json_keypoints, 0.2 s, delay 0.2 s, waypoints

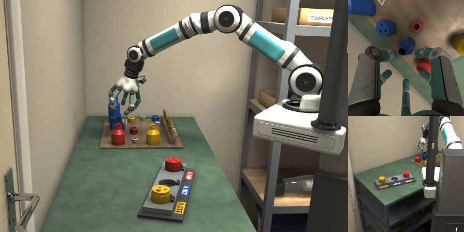R 797 148 153, 31 2 -95, -51 85 -15, 75, tips 0 -45 146, 43 -14 147, 27 37 147, -27 37 146, -43 -14 147. Base. Camera -265 1391 581, 51 -81 -27, -84 -55 4
{"arm": {"points": [759.5, 145.3, 266.9, 821.4, 107.9, 160.1, 772.7, 188.1, 145.9], "thumb": [0.0, -45.1, 146.2], "index": [43.3, -14.1, 146.7], "middle": [26.9, 37.1, 146.7], "ring": [-26.6, 36.6, 146.4], "little": [-43.3, -13.9, 146.5]}, "base": [0.0, 0.0, 0.000]}

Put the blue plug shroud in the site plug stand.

{"arm": {"points": [847.2, 75.1, 244.3, 910.2, 37.7, 138.1, 861.8, 117.9, 123.5], "thumb": [0.0, -45.2, 146.1], "index": [43.8, -14.4, 146.6], "middle": [27.0, 37.2, 146.6], "ring": [-26.8, 36.6, 146.3], "little": [-43.7, -13.8, 146.4]}, "base": [-0.3, 0.2, 0.000]}
